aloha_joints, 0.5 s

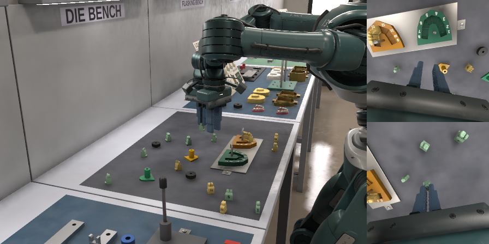R joints 98 10 -118 79 -77 65 -20, 494 -25 919, 0 0 -100, 100 -9 0, 6. L joints 99 33 -111 110 92 -73 52, 412 114 954, 0 0 -100, 38 93 0, 22. Torso joints 440. Base. Camera 100 1180 1355, 34 -88 -33, -93 -36 -1
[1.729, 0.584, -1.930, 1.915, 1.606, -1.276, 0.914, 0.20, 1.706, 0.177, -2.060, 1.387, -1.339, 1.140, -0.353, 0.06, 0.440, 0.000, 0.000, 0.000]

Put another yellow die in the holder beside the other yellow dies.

[1.674, 0.814, -1.978, 1.719, 1.598, -1.234, 0.369, 0.20, 1.863, -0.003, -2.069, 1.584, -1.244, 1.089, 0.975, 0.00, 0.441, 0.000, 0.000, 0.000]
